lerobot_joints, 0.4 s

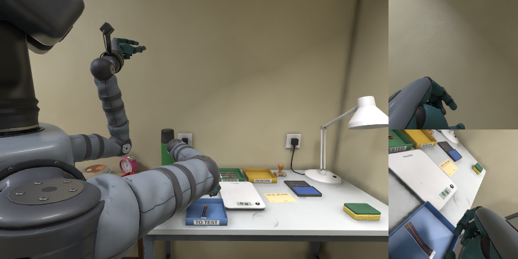R joints 81 -8 -89 58 -134 98 -79, 530 40 86, -4 -4 -100, 79 -61 -1, 16, tips 17 25 106, 17 69 108, 6 44 74, -10 40 66, -21 39 60. L joints 74 15 -6 126 -29 -85 73, 436 296 632, 98 7 21, 17 -86 -48, 14, tips 15 -26 124, 15 -67 126, 6 -44 74, -10 -40 66, -21 -39 60. Torso joints 641. Camera 54 -381 471, 69 70 -20, 71 -70 0
{"right_j1.pos": 80.9, "right_j2.pos": -8.0, "right_j3.pos": -89.1, "right_j4.pos": 58.4, "right_j5.pos": -134.1, "right_j6.pos": 98.2, "right_j7.pos": -78.8, "right_grip.pos": 17, "right_thumb_x.pos": 17.5, "right_thumb_y.pos": 25.4, "right_thumb_z.pos": 106.1, "right_index_x.pos": 17.2, "right_index_y.pos": 68.9, "right_index_z.pos": 107.9, "right_middle_x.pos": 6.0, "right_middle_y.pos": 43.5, "right_middle_z.pos": 73.9, "right_ring_x.pos": -9.7, "right_ring_y.pos": 39.7, "right_ring_z.pos": 66.0, "right_little_x.pos": -21.0, "right_little_y.pos": 39.0, "right_little_z.pos": 59.9, "left_j1.pos": 73.7, "left_j2.pos": 15.4, "left_j3.pos": -6.1, "left_j4.pos": 125.7, "left_j5.pos": -28.8, "left_j6.pos": -84.7, "left_j7.pos": 72.8, "left_grip.pos": 15, "left_thumb_x.pos": 14.9, "left_thumb_y.pos": -26.2, "left_thumb_z.pos": 124.5, "left_index_x.pos": 15.2, "left_index_y.pos": -66.6, "left_index_z.pos": 125.6, "left_middle_x.pos": 6.2, "left_middle_y.pos": -43.7, "left_middle_z.pos": 74.3, "left_ring_x.pos": -9.7, "left_ring_y.pos": -40.1, "left_ring_z.pos": 66.2, "left_little_x.pos": -21.5, "left_little_y.pos": -39.0, "left_little_z.pos": 59.8, "t1.pos": 640.9}

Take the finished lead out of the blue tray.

{"right_j1.pos": 80.3, "right_j2.pos": -11.6, "right_j3.pos": -90.2, "right_j4.pos": 52.4, "right_j5.pos": -134.4, "right_j6.pos": 97.6, "right_j7.pos": -80.5, "right_grip.pos": 17, "right_thumb_x.pos": 17.6, "right_thumb_y.pos": 25.2, "right_thumb_z.pos": 106.2, "right_index_x.pos": 17.2, "right_index_y.pos": 69.0, "right_index_z.pos": 107.9, "right_middle_x.pos": 6.0, "right_middle_y.pos": 43.9, "right_middle_z.pos": 74.4, "right_ring_x.pos": -9.7, "right_ring_y.pos": 39.6, "right_ring_z.pos": 65.9, "right_little_x.pos": -20.7, "right_little_y.pos": 39.0, "right_little_z.pos": 60.1, "left_j1.pos": 74.1, "left_j2.pos": 15.2, "left_j3.pos": -6.3, "left_j4.pos": 125.2, "left_j5.pos": -28.9, "left_j6.pos": -84.5, "left_j7.pos": 72.9, "left_grip.pos": 15, "left_thumb_x.pos": 14.7, "left_thumb_y.pos": -25.8, "left_thumb_z.pos": 124.1, "left_index_x.pos": 14.9, "left_index_y.pos": -66.9, "left_index_z.pos": 125.6, "left_middle_x.pos": 6.1, "left_middle_y.pos": -43.7, "left_middle_z.pos": 74.6, "left_ring_x.pos": -9.7, "left_ring_y.pos": -40.2, "left_ring_z.pos": 66.2, "left_little_x.pos": -21.4, "left_little_y.pos": -39.0, "left_little_z.pos": 59.9, "t1.pos": 641.0}
